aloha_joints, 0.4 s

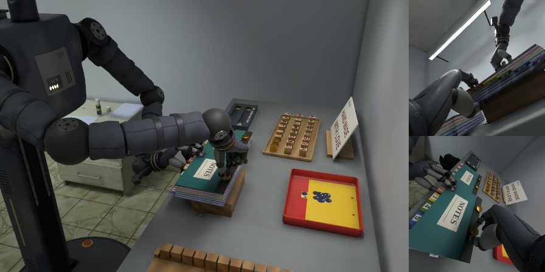R joints 74 15 -79 59 100 -61 -47, 620 11 890, 0 0 -100, 12 99 0, 11, tips 15 28 124, 15 64 125, 7 43 73, -10 40 65, -21 39 59. L joints 29 33 -90 93 -87 -90 119, 501 117 848, 98 3 -19, -19 -1 -98, 34, tips 14 -23 124, 22 -73 125, 5 -72 124, -11 -43 56, -22 -42 51. Torso joints 685. Base. Camera 854 -807 1433, -30 84 -45, 94 33 -2
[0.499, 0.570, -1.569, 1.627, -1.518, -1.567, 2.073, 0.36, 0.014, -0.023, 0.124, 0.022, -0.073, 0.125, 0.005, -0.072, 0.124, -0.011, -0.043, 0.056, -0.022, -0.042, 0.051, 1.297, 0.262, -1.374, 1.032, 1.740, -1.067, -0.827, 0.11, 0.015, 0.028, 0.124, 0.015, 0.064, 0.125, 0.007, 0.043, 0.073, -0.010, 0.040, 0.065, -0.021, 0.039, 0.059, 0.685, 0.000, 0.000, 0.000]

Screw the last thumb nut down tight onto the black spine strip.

[0.500, 0.572, -1.566, 1.635, -1.509, -1.561, 2.068, 0.20, 0.021, -0.073, 0.097, 0.021, -0.049, 0.118, 0.005, -0.049, 0.114, -0.011, -0.043, 0.056, -0.021, -0.041, 0.051, 1.309, 0.362, -1.467, 1.333, 1.287, -0.888, 0.071, 0.00, 0.017, 0.045, 0.119, 0.017, 0.047, 0.120, 0.007, 0.043, 0.068, -0.010, 0.040, 0.060, -0.020, 0.040, 0.055, 0.685, 0.000, 0.000, 0.000]
